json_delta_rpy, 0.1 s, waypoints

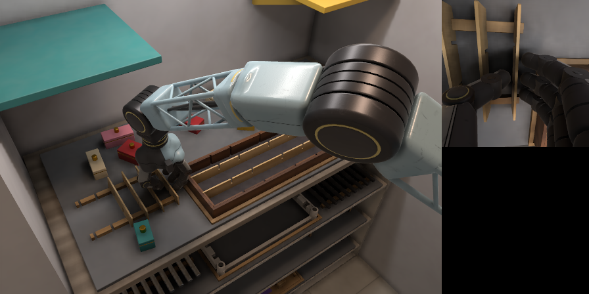R 865 169 48, 11 -15 -98, -32 -94 11, 14, tips 0 -19 176, 30 17 178, 0 18 178, -30 18 178. Camera 316 611 793, 46 -58 -67, -78 -63 0

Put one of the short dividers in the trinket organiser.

{"arm": {"position": {"x": 0.0, "y": -0.4, "z": 0.1}, "rotation": {"roll": 0.0, "pitch": -0.3, "yaw": 0.8}, "grip": 0.08, "thumb": {"thumb_x": 0.0, "thumb_y": 2.0, "thumb_z": 0.0}, "index": {"index_x": 0.0, "index_y": -2.5, "index_z": 0.0}, "middle": {"middle_x": 0.0, "middle_y": -1.4, "middle_z": 0.0}, "ring": {"ring_x": 0.0, "ring_y": -2.1, "ring_z": 0.0}}}
